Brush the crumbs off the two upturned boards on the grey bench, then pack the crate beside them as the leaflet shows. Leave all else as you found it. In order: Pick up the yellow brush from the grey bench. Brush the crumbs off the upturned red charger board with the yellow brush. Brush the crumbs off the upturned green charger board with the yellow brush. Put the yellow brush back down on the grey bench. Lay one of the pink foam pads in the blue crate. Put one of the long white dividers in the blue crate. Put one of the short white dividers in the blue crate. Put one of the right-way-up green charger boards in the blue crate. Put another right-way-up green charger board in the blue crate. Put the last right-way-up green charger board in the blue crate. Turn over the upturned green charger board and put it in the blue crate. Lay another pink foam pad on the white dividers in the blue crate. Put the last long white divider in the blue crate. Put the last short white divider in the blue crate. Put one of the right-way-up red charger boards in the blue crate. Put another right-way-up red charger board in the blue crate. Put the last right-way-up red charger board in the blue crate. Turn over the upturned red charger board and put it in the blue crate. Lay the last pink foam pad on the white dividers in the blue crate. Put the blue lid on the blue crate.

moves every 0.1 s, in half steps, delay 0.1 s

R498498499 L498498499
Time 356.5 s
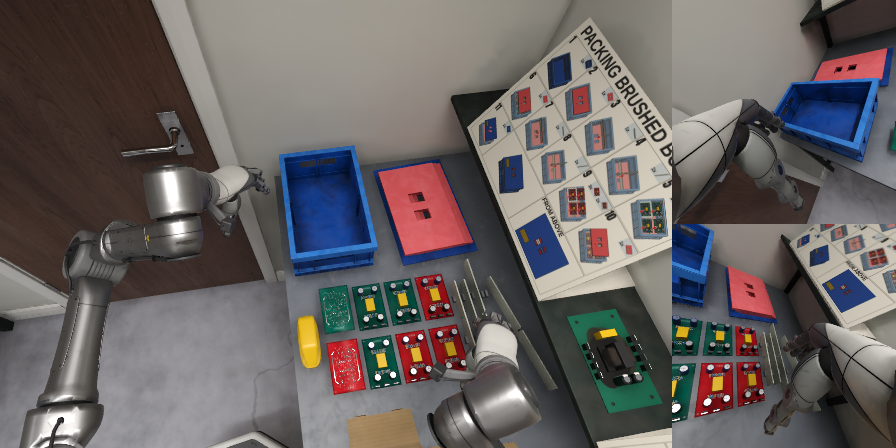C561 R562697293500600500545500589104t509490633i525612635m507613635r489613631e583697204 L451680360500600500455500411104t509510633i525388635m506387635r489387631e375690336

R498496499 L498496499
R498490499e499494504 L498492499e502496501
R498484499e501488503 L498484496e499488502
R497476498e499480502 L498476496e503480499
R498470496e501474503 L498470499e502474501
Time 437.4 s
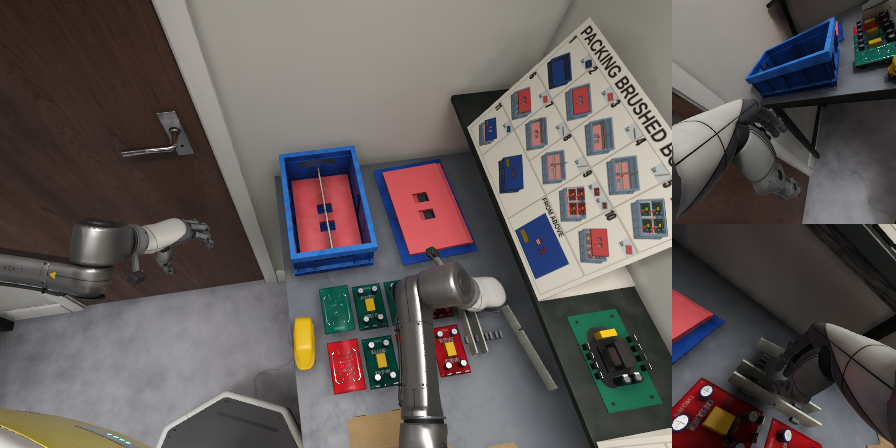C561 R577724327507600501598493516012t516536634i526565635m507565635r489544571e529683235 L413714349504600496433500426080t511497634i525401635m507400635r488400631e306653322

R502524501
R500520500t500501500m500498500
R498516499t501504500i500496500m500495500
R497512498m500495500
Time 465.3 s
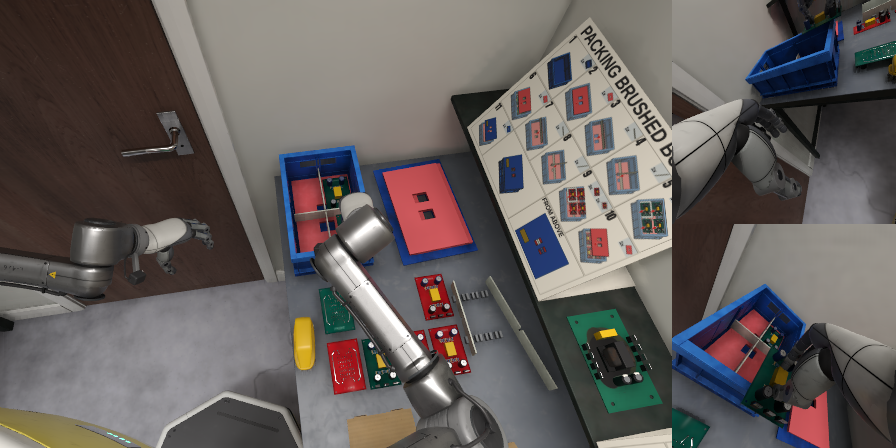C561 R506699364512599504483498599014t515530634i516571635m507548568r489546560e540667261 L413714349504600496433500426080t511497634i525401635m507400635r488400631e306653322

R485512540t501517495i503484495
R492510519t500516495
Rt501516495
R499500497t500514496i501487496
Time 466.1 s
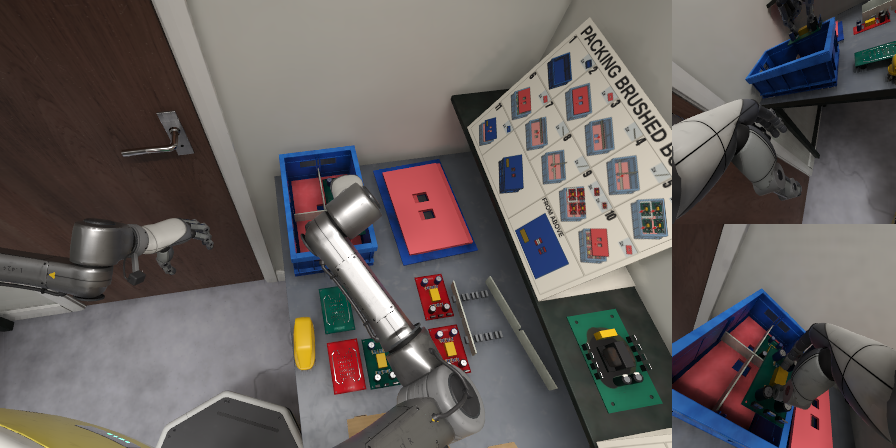C561 R503701372512599505483497599014t515530634i517571635m507548568r489546560e537668266 L413714349505600496433500426080t511497634i525401635m507400635r488400631e306653321

R501514498500502500500t500507498
R501530498502504501500t500507498e493510496
R499552497t500507498
R501570498t500507499
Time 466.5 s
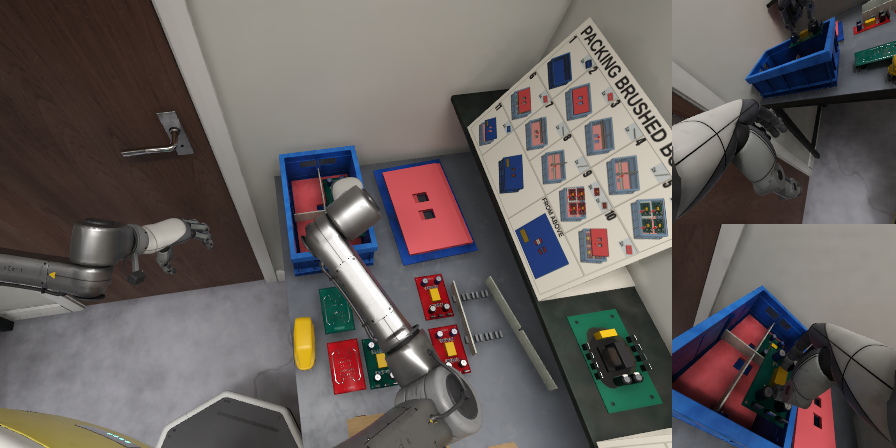C561 R503706373512599505485497599014t515530634i517572636m507548569r489546560e535670264 L413714349505600496433500426080t511497634i525401635m507400635r488400631e306653322

R501580498t500508499i501492498
R499580497t500510498i501490497
R498566496t500512497i501488497m500500499
R499550497t500509498i501491498
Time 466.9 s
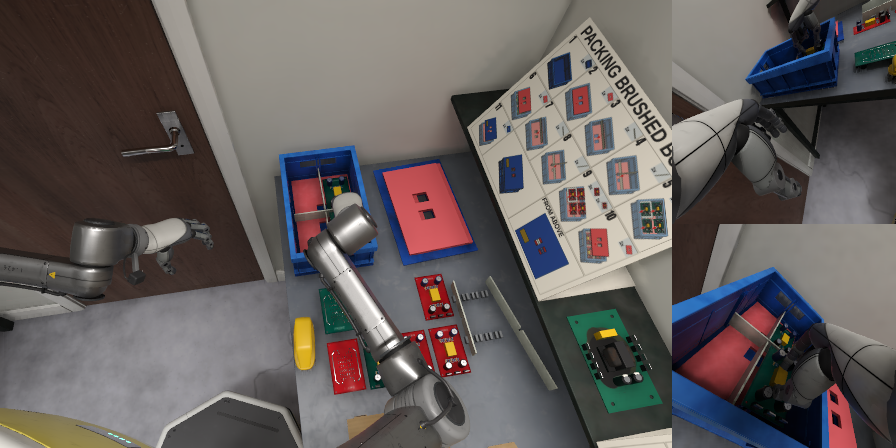C561 R503721373512599505485497599014t515530634i517571635m507548569r489546560e532674262 L413714349505600496433500426080t511497634i525401635m507400635r488400631e306653322

R499528497t500503499i500497499m499500500
R499512497t500499500i500501500m500500501
R499502497
Rt500499500i501501500
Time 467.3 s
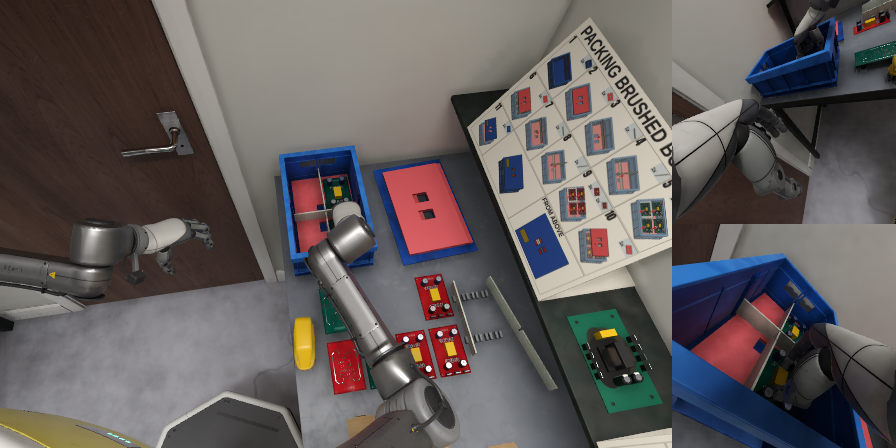C561 R503728372512599505485496599016t515529634i517572635m507548569r489546560e529677261 L413714349505600496433500426080t511497634i525401635m507400635r488400631e306653322

Rt500499500i501501500
Rt500498500i501502500
R499496497t500498500i500502500
R498472499t499496500i500504500
R500440500t500497500
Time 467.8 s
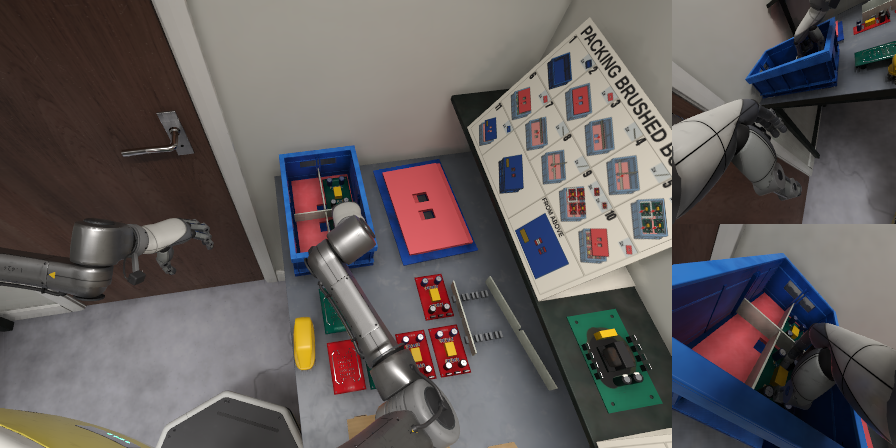C561 R503728372512599505485496599018t515527634i517575635m507548569r489546560e529677261 L413714349505600496433500426080t511497634i525401635m507400635r488400631e306653322

R501410498i500501500m500499502r500499502
R502394494499500502500i499499500m500499506r500499505
R507394476498498503500m500499508r500497507e543460505
R513408451498498503500m499500507r500498507e551462481
